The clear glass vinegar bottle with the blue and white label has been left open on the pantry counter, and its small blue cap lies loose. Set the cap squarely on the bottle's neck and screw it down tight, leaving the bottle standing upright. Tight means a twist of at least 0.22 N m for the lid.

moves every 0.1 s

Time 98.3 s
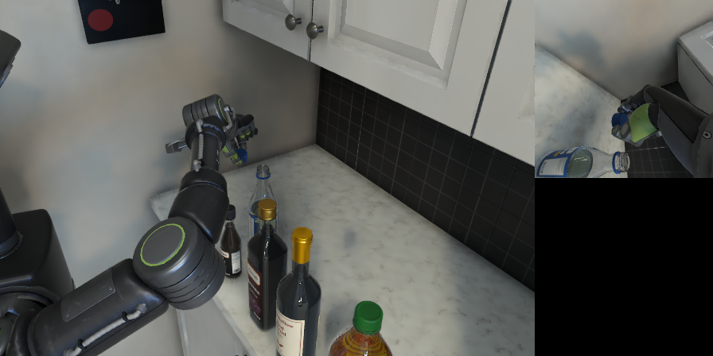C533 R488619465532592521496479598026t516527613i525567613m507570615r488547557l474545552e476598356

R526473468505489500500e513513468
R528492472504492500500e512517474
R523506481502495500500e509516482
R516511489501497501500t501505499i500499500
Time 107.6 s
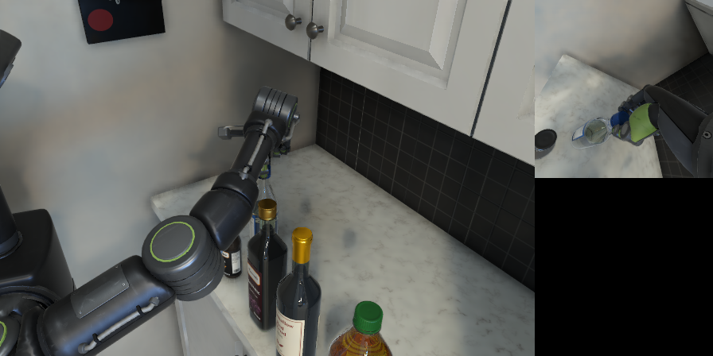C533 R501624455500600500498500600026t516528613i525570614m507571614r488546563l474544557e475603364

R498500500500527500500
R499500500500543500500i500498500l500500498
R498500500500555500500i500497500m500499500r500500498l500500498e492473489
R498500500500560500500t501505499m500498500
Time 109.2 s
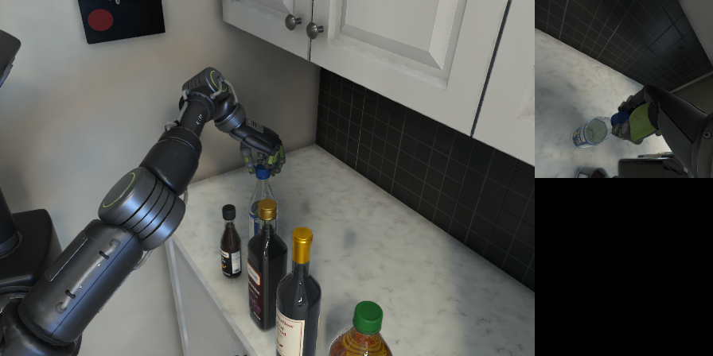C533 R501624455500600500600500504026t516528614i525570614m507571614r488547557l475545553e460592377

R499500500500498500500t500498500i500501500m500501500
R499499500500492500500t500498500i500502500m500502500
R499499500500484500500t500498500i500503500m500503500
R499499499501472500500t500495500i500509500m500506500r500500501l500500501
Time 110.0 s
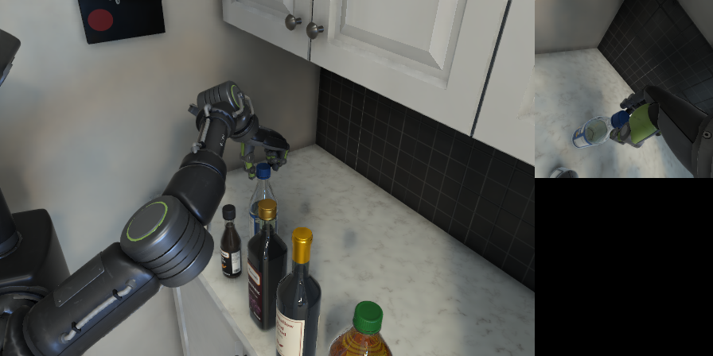C533 R501624455500600499570500571043t516521614i525581614m507579614r488545560l474545554e471593361

R499500500500452500500i500498500r500501503l500499504
R500499500500452500500r500501503
R500499500500453500500t500501500
R499500501501461500500e502519517
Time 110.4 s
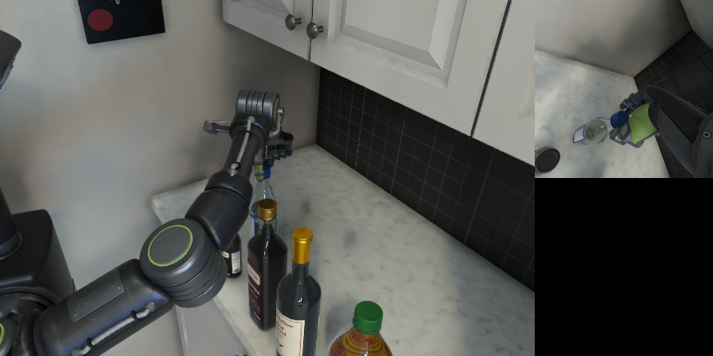C533 R501624455500600500515500599042t516521614i525579614m507579614r488546563l474544557e476601360

R498500501501471500500
R498500500500484500500
hold
hold
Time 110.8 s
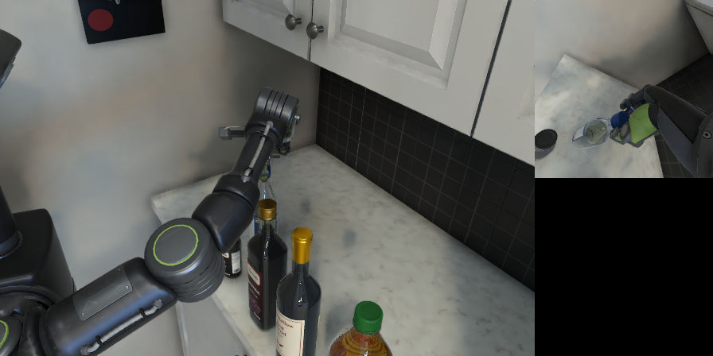C533 R501624455499600500495500600042t516521614i525579614m507579614r488546564l474544558e475605365

R499499499500500499500
hold
hold
R499499501500499500500t500506500i500498500m500495500
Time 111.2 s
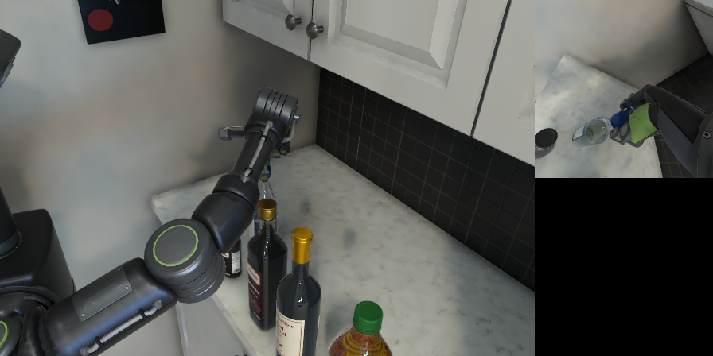C533 R501624455500600500494500600041t516521614i525579614m507579614r488546564l474544558e475605364

Ri500492500
R499499501500498500500t500506500i500492500m500495500
R499499500500498500500t500506500i500492500m500495500
R499499500500500500500t500501500i500497500m500495500
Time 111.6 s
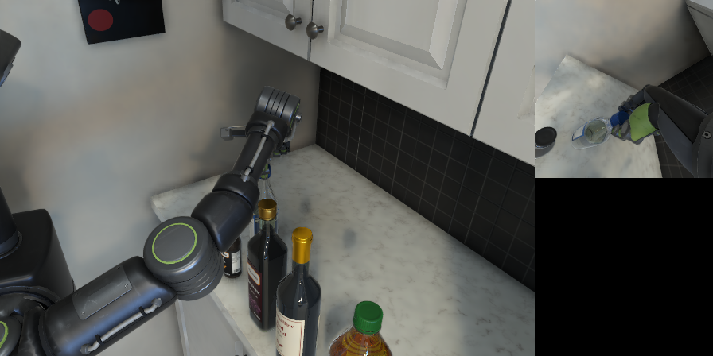C533 R501624455500600500492500600028t516527614i525571614m507572614r488546564l474544558e475605365

R499499500500504500500t500503499i500501500m500499500
R499500500500511500500t501508498i500499500m500499499r500500499l500500499
R499500500500519500500t501510497r500500497l500500498
R499500500499535500500t501510498i500497500m500496499
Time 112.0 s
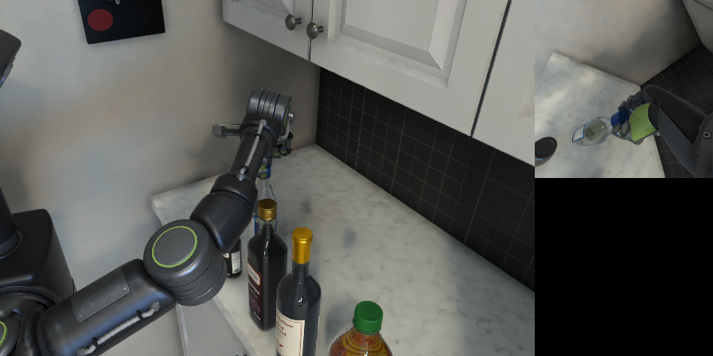C533 R501624455500600500510500599026t516529613i525571614m507572614r488546562l474544556e476604362

R499500500499549500500t501508498l500500498e497480487
R498500501500558499500r500500498l500500498
R498500501501561499500r500500498
R499500501500562500500r500500498l500500498e474478527
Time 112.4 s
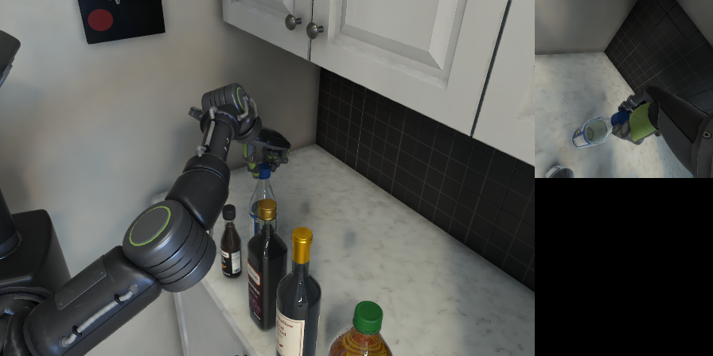C533 R501625455500600500576500565026t516529613i526571614m507571614r488546559l474544554e472594360

R499500501500560500500
R499499501500550500500t502508498r500500498
R499499501500537499500
R499499500500521500500
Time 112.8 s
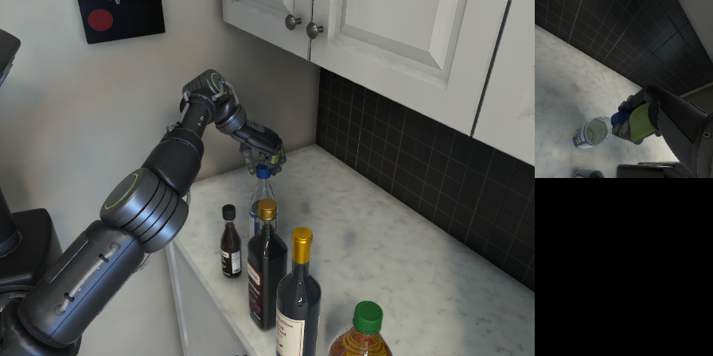C533 R501625456500600500600500509026t516529613i526571614m507571614r488546557l474544553e461591374

hold
hold
Rr500501499l500501499
hold
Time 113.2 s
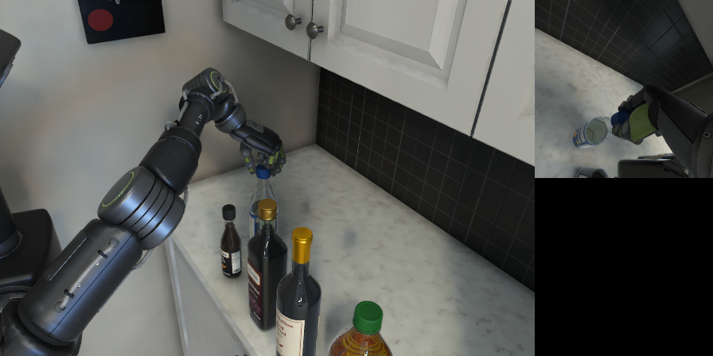C533 R501625455500600500600500505026t516529613i526571614m507571614r488547557l474544552e460592377

Rt501504499i500498500m500498500
R499499500500498500500t499500500i500499500m500499500r500499501l500499501
R499499500500497500500t500499500i500501500m500501500
R499498500501496500500t500499500i500502500m500502500
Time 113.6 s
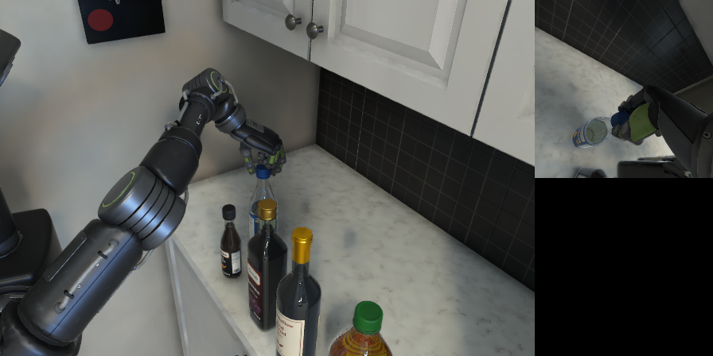C533 R501624455500600500600500508028t516527614i526571614m507572614r488546557l474544553e460592376

R499496500501495499500t500498500i500503500m500503500
R499494500501492498500t500498500i500504500m500503500e507498490
R499493499501489497500t500493500i500510500m500508500r500500502l500500501
R498493499502485497500t501489500i500515500m500512500
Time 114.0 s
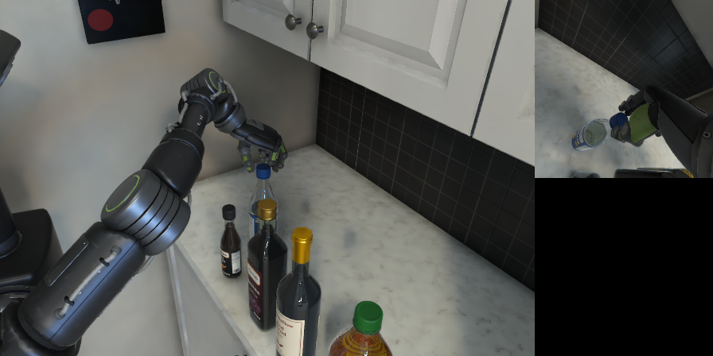C533 R501623456503600501598497520038t516522614i525576614m507578615r488546558l474544553e462591373

R499491499502483497500r500501504l500501503
R498491499502482496500r500500504l500500504
R498492499502482496500
R498492500502481496500
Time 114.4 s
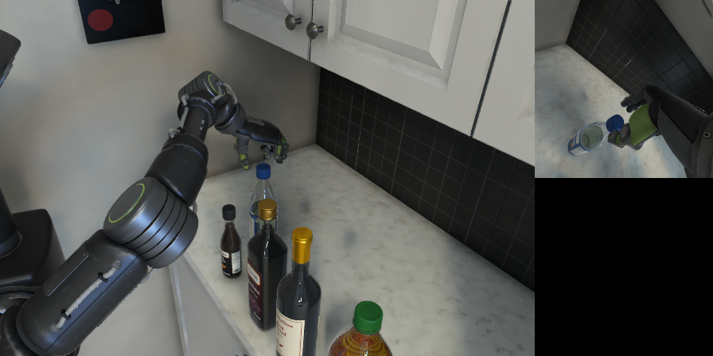C533 R501619456507600505590491543055t517515614i525586613m507586614r488546563l474544557e466588364

R499491500502481496500r500500501l500500501e512503482
R499491500502481496500
R499492500502482496500
R499492500502484497500
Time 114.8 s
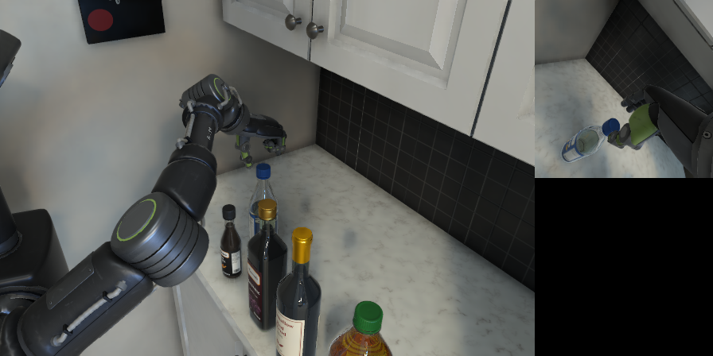C533 R501616456511599510576485563055t516514614i525586613m507586614r488546563l474544558e470589358

R498493500501487498500
R498494500501490498500
R498496500501494499500
R499498500
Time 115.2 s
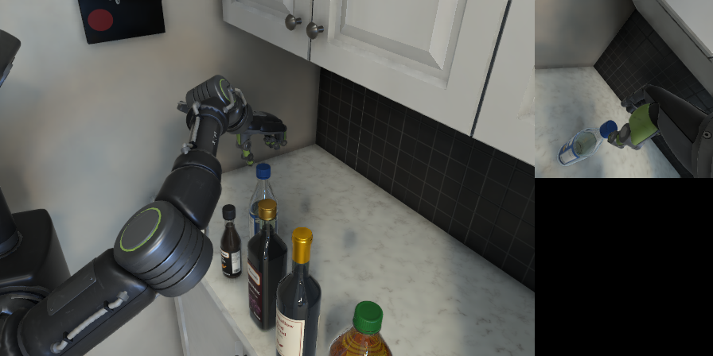C533 R501614456512599513567483572055t516514614i525586613m507586614r488546563l474544558e472590354

hold
hold
Rt504502500i500503500
Rt525513499i501511498m499510500r499500506l500500501
Rt544534488i502527490m499529495r498508526l500499511
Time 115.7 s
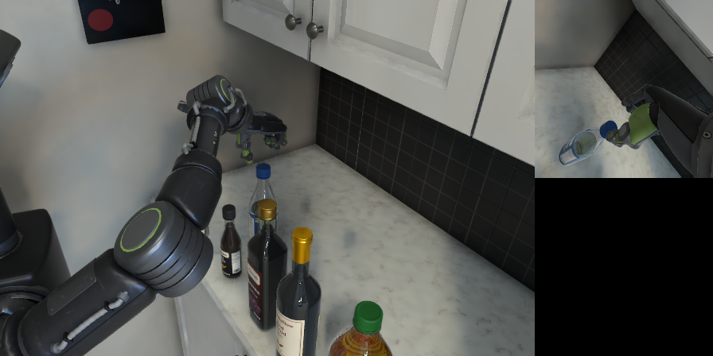C533 R501614456511599513567483572055t525517614i526590613m507588615r488546565l474544558e472590354

Rt544552473i503538479m498543485r496541542l493518531
Rt519561461i502532479m498542477r494576524l485554528
Rt495549466i501519484r496574499l484563509
Rr498544484l490550487
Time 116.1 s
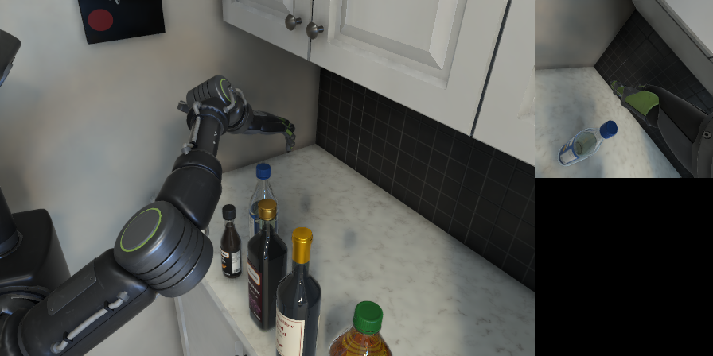C533 R501614456511599513567483572035t567581577i528628592m505637595r482613602l461589592e472590354

Rt489511493r500515490l497520488
Rt494505498i500502497r500508493l500507494
R499502501501499499500t495503499i500502497r500505495l500504496
R498508504502498498500
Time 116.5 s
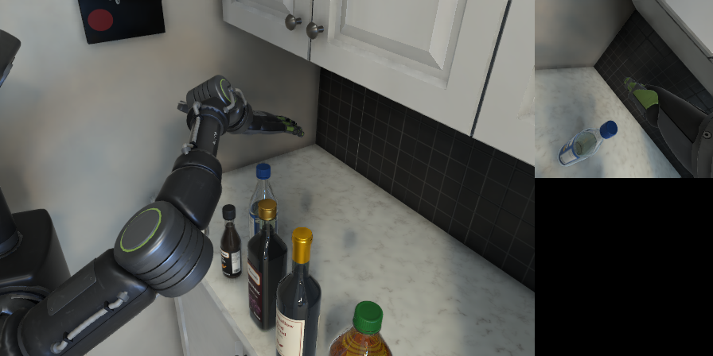C533 R501614456512598513567482572026t556593569i528630589m505640591r482632589l458611579e472590354

R497516507505495497500r500502497
R496524510509492495500r500502497e511514488
R497528510512490494500i500502498e514518484
R497531510514488493500i500502497e514520483
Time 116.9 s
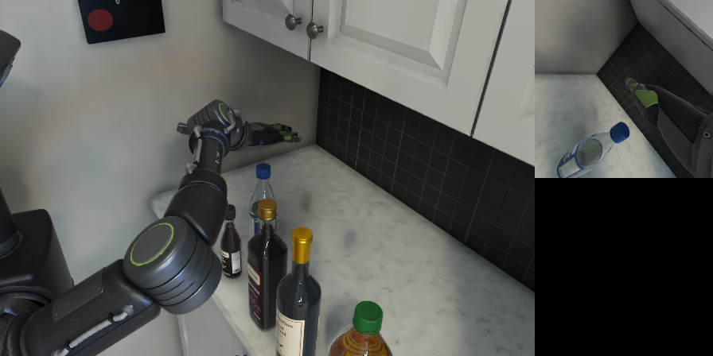C533 R500623460516596524559471576025t554594569i528631588m505640591r482631590l458613577e476595350

R497531509514488493500e513521485
R497530507512489494500
R497526505509493496500
R498520502i500501498
